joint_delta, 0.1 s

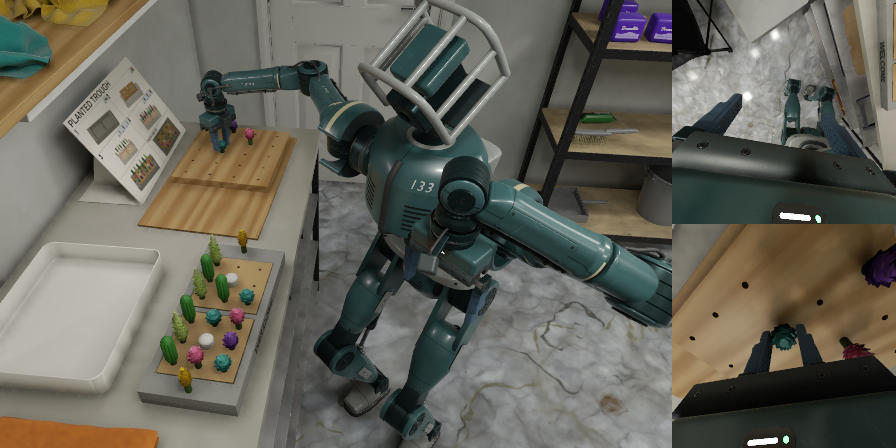R joints 87 121 -95 76 -87 83 -148, 107 -731 61, 0 -1 -100, -97 -22 0, 34. L joints 139 59 -96 112 -52 113 -121, 319 260 352, 0 0 -100, 0 -100 0, 110. Torso joints 365. Base. Camera 812 531 960, -52 -54 -66, -73 68 2

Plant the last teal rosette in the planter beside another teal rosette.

R495503526504497521501466 B500500500
